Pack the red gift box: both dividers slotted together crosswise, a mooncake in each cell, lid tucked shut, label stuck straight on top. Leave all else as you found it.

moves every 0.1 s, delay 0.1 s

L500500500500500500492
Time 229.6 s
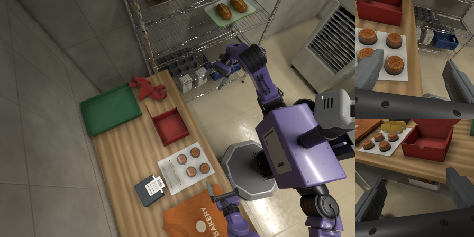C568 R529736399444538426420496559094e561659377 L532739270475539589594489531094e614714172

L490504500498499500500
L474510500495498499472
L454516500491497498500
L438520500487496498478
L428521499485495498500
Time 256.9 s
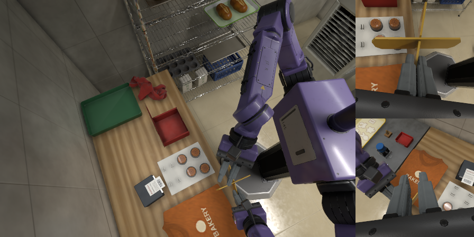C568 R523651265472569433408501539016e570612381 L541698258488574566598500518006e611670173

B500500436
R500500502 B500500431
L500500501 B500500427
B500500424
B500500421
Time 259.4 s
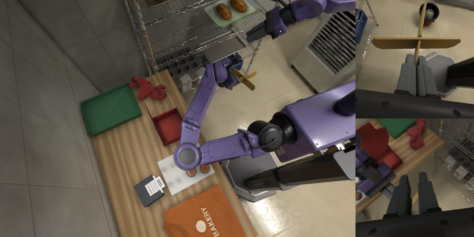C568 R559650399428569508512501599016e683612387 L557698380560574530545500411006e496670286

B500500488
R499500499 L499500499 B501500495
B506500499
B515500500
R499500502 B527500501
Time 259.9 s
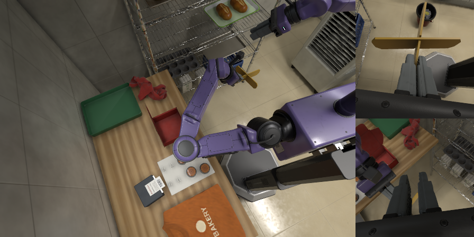C568 R561650402428568511515500599016e684612388 L559697383561574529542501409006e494671291

B538500501
B547500500
B555500500
B561500500
B566500500
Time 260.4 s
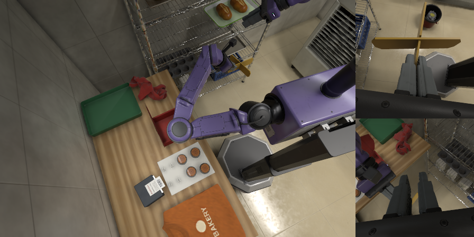C568 R553650427428569510515500599016e676612413 L550698408561574529542500409006e486670316

B568500500
B568500500
B566500500
B562500499
B556500499
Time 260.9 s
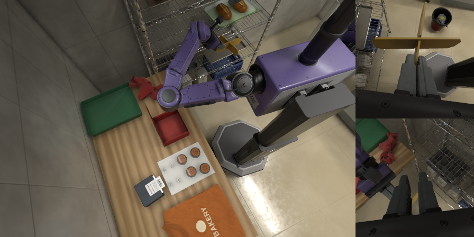C568 R543651459428569510515501599016e665612446 L540698440561574528542500409006e476670349

B549500500
B540500500
B530500500
B519500500
hold
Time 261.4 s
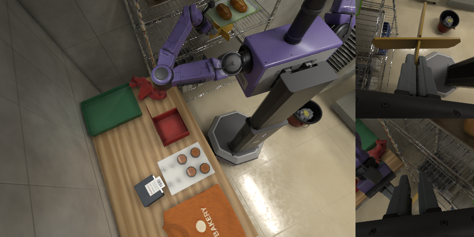C568 R536651480428569510515501599016e659612465 L533698461561574528542500409006e469670368

B501500503
B499500509
B500500518
B500500525
R498501502 L498501502 B500500531
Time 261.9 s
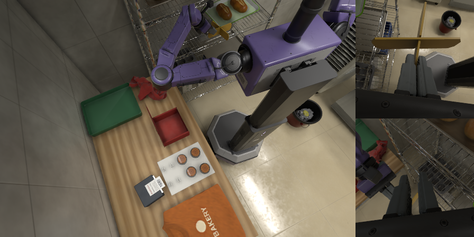C568 R533650477428568508511500599016e655612467 L531698458560574531545500411006e470670362

B500500537
B500500544
R500499497 B500500550
L500500498 B500500556
B500500561
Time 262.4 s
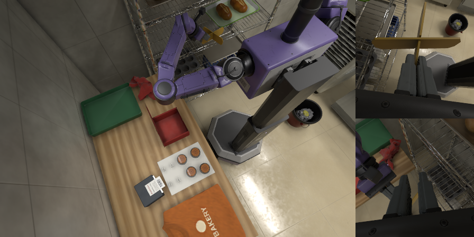C568 R518650463427569495494501600016e641612475 L519698444554574541560500420006e476671340

B500500566
B500500570
R500500499 L500499499 B500500574
R500500499500499500500 B500500577
B500500580
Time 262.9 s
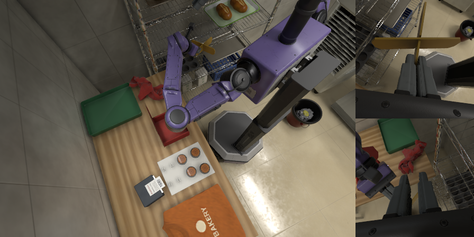C568 R500650438431569476468501595016e617612481 L507698420541574553579500439006e493671308

B500500583
B500500585
B500500586
B500500587
B500500587
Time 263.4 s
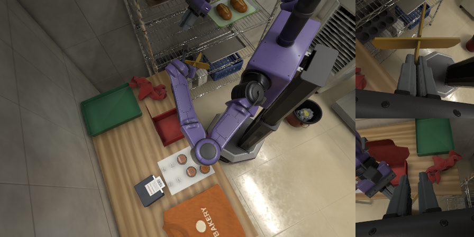C568 R490650403442569456439501580016e587613481 L502698388523574563594500466006e523671278

B500500586
B500500585
B500500584
B500500581
B500500578
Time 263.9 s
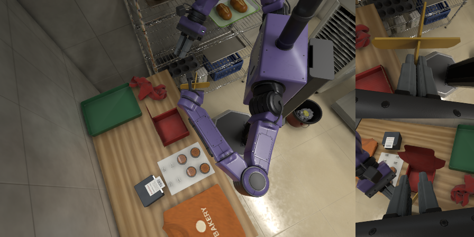C568 R490651367459569440418501557016e558613471 L506698356502574567600500497006e561671258

B500500575
B500500571
B500500566
B500500561
L500500501 B500500556
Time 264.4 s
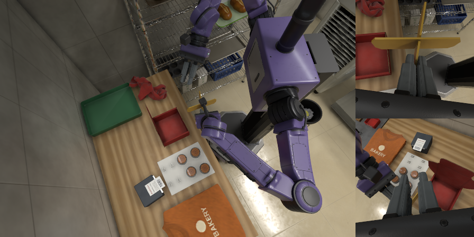C568 R499650338475569432406501534016e539613456 L517698332485574566597500522006e595671251

B500500551
B500500545
R500500502 B500500538
B500500531
B500500525
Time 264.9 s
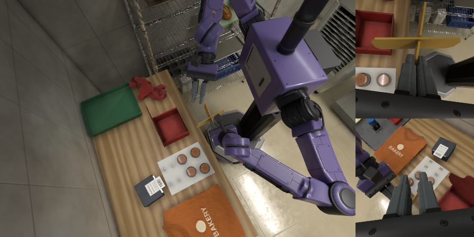C568 R508651324486569429402501520016e529613445 L526698320475574563593500537006e617671251

R499499501500501500500 L499500501 B500500518
R499499501 L499500502 B500500511
hold
hold
hold
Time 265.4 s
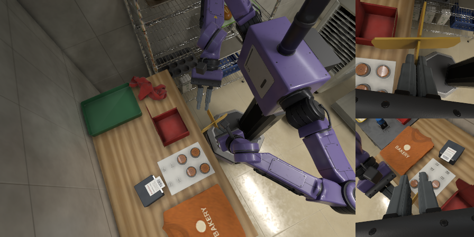C568 R511650319489569428401501516016e527612442 L529698317472574561591500541006e621670252

R500500501
hold
hold
L490512504497493499500
L480526509494484498500
L468543512491475498500
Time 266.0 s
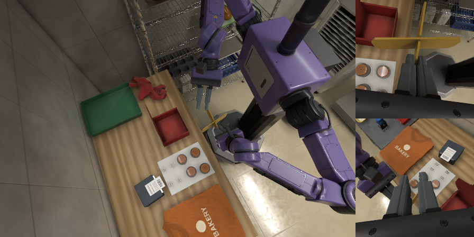C568 R511650319489569428401501516016e527612442 L527701318470576558589500546006e619669251

L462552513490468498500
L460556513490466498500
L461555515491465499500
L461550516492466500500
L460546519493466501500e417485519
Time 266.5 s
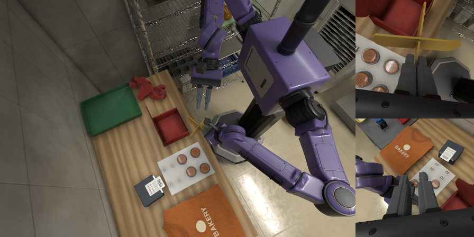C568 R510650320489569428401501516016e527612442 L513721322455583532563505577006e598661251

L459540522494467502500
L457536526495466503500
L456531531497466504500
L455528534498465505500
L454524538500464507500
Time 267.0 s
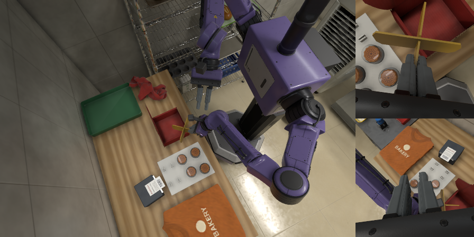C568 R510650320489569428401501516016e527612442 L494738332446584498517513598006e563660265

L455522540501463509500
L459520539502463511500
L466520535503465512500
L476518526504471511500
L485515517504478510500
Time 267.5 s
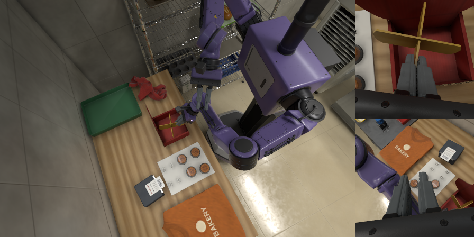C568 R510650320489569428401501516016e527612442 L479746344443578474471511595006e540668291

L492510509503486507500
hold
hold
hold
hold
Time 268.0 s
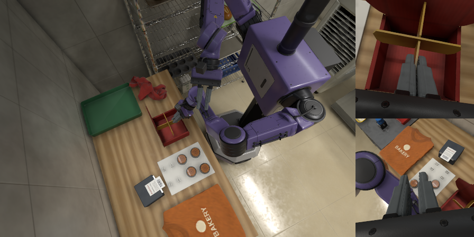C568 R510650320489569428401501516016e527612442 L476749347442574467456505590006e538671297

L502506502504499499500
L503513504508499499500
L503523503508499499500
L502529501
L502533499
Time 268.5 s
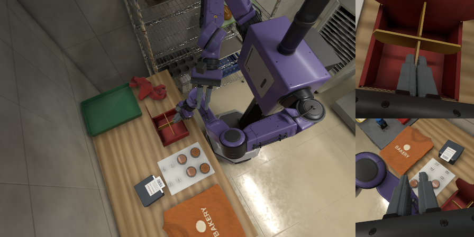C568 R510650320489569428401501516016e527612442 L476756348443577472455499589006e539676295

L502533498
L502529498
L501525498
L501518499
L501511500500500500510
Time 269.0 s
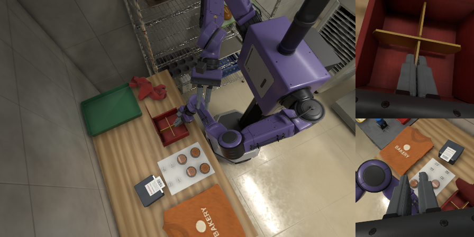C568 R510650320489569428401501516016e527612442 L477766348443577472455499589006e539683296

L501505500500500500506
L500502500
hold
hold
hold
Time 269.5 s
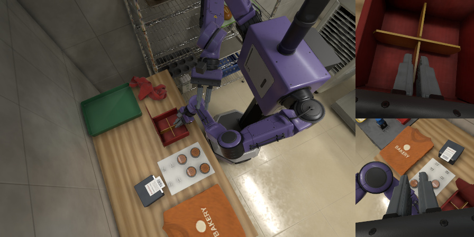C568 R510650320489569428401501516016e527612442 L477768348443577472455499589012e539684297

L503485502
L507469502501500500508
L513455498502496500500
L520452488503491500519
L530464470503485500500
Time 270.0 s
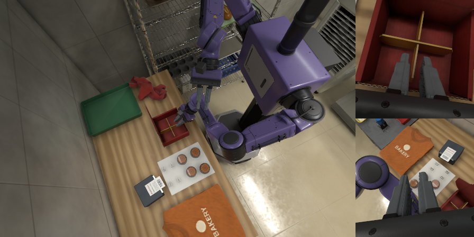C568 R510650320489569428401501516016e527612442 L480756347443577472452497588039e540676293

L537480452503481500516
L543492439503480499500
L545497433502480498509
L546497432501480496500
L544498434500479495500
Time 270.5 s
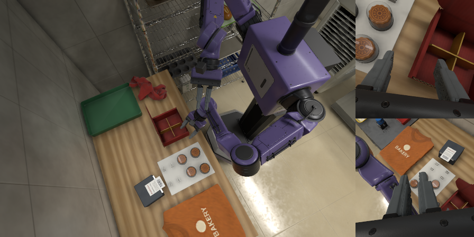C568 R510650319489569428401501516016e527612442 L499750323454580460429495571064e550670276

L536504445499480494500
L526510457499482494500
L515510474499488495500
L507507487
L502503495500497499500
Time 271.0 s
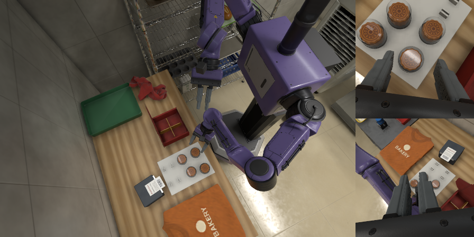C568 R510650320489569428401501516016e527612442 L508753309468582453417500556064e558669268

hold
hold
hold
L498512497500500500497
L495525494
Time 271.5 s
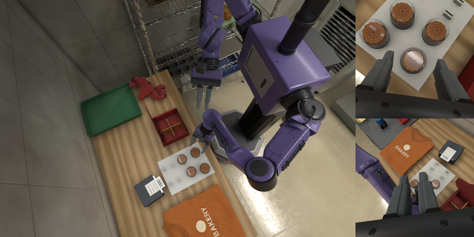C568 R511650320489569428401501516016e527612442 L507755309468582452417500555061e558670268

L494535492
L494536492500500500497
L496527494
L498516496
hold
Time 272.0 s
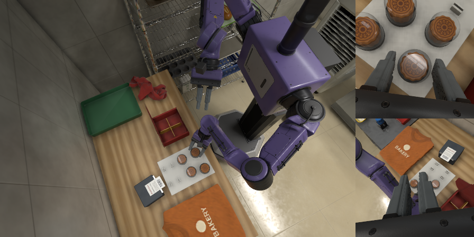C568 R510650320489569428401501516016e527612442 L506766306468582452417500555058e557677269

hold
hold
L499500500500500500497
hold
L500500500500500500497
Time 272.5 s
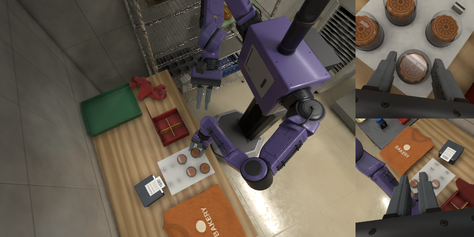C568 R510650320489569428401501516016e527612442 L505766306468582452417500555055e557677269

hold
hold
L500500500
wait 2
L500484500
L498467502499501500500
L491451509498503500500
L483445520497506500500
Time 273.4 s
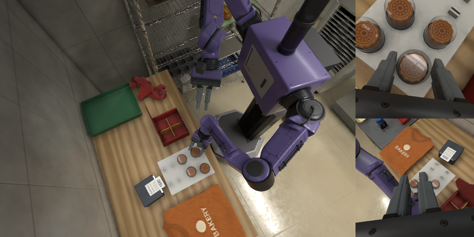C568 R510650319489569428401501516016e527612442 L505758306468582452417500556055e558672268

L470452535496509499500
L458462548495511499500
L450475557496513500500
L446482561497514500500
L445489562499515501500
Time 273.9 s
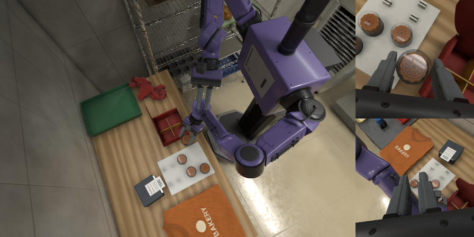C568 R510650320489569428401501516016e527612442 L488744324461579453427504568055e546665282

L444494562501516500500
L443501560503519500500
L442507557504521500500
L449515544505520500500
L459518530505518500500
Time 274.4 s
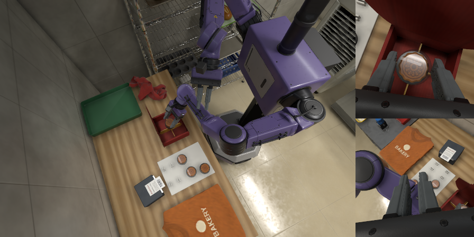C568 R510650320489569428401501516016e527612442 L463745348451581468448502585055e537672300

L475515516504513500500
hold
hold
hold
hold
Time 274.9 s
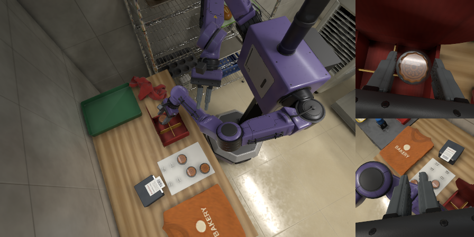C568 R511650319489569428401501516016e527612442 L458748350449582475456500590055e536676302

hold
L492508497
L485516494
L486526493
L492531494
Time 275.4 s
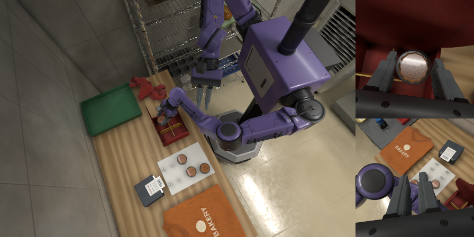C568 R510650320489569428401501516016e527612442 L455753349449582475456500590055e536679304

L498532497
L500531498
L501529499
L501525500
L501519500
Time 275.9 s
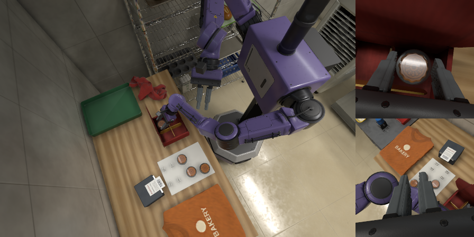C568 R510650320489569428401501516016e527612442 L454764348449582475456500590055e537687307

L500512500500500500503
hold
hold
hold
hold
hold
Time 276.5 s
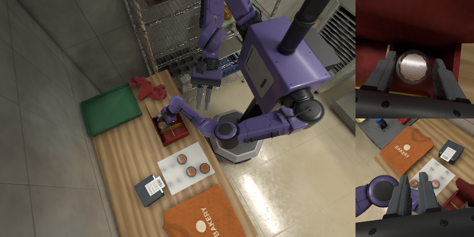C568 R510650320489569428401501516016e527612442 L454767348449582475456500590058e537688308

hold
L500484500
L501468499
L508454493500497499500
L518453485501495498503
L533465470501492497503
L547481458501490496500
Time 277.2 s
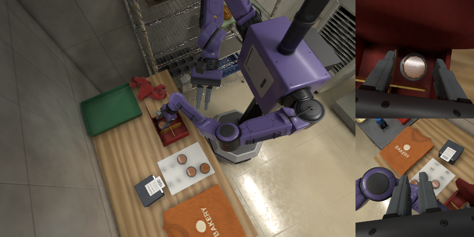C568 R510650320489569428401501516016e527612442 L458754346450582474453500588061e537678299

L556494448501490496500
L561500444501491497500
L562502443501492498500
L562502444500492498503
L562502444500492498500e544495448
